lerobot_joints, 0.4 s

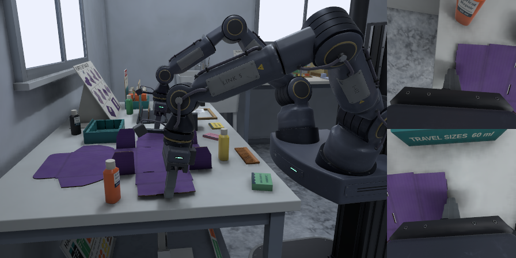R joints -3 43 -16 78 -11 48 -2, 596 -287 18, 17 -1 -99, -1 -100 0, 0. L joints 18 46 26 77 -47 58 22, 602 255 18, 17 0 -98, -1 -100 -1, 0. Torso joints 395. Base. Camera 663 909 353, -17 -95 -27, -98 18 0
{"right_j1.pos": -3.3, "right_j2.pos": 42.7, "right_j3.pos": -15.7, "right_j4.pos": 77.6, "right_j5.pos": -10.8, "right_j6.pos": 48.3, "right_j7.pos": -1.9, "right_grip.pos": 0, "left_j1.pos": 18.1, "left_j2.pos": 45.8, "left_j3.pos": 25.7, "left_j4.pos": 77.2, "left_j5.pos": -46.6, "left_j6.pos": 57.6, "left_j7.pos": 21.6, "left_grip.pos": 0, "t1.pos": 394.9, "forward.pos": 0.0, "left.pos": 0.0, "turn_left.pos": 0.0}

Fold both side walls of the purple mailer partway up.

{"right_j1.pos": -8.1, "right_j2.pos": 38.7, "right_j3.pos": -15.4, "right_j4.pos": 75.1, "right_j5.pos": -10.4, "right_j6.pos": 56.2, "right_j7.pos": 1.1, "right_grip.pos": 0, "left_j1.pos": 14.8, "left_j2.pos": 42.7, "left_j3.pos": 29.2, "left_j4.pos": 74.4, "left_j5.pos": -44.0, "left_j6.pos": 64.9, "left_j7.pos": 22.8, "left_grip.pos": 0, "t1.pos": 394.2, "forward.pos": 0.1, "left.pos": 0.0, "turn_left.pos": 0.0}
